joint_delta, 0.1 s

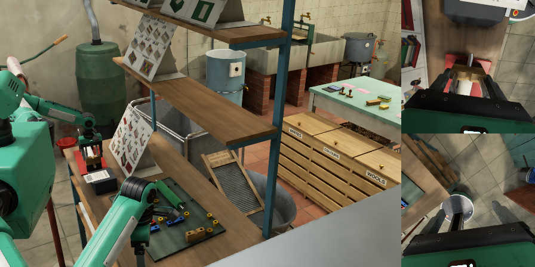R joints 71 52 -52 116 -91 116 -120, 505 -279 1186, 0 0 -100, 0 -100 0, 110. L joints 81 129 -110 109 86 -62 -87, 141 701 956, 0 0 -100, -93 -37 0, 79. Torso joints 747. Base. Camera 621 -1097 1957, 5 90 -44, 100 -5 0

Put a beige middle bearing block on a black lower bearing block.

L500500500500500500500514
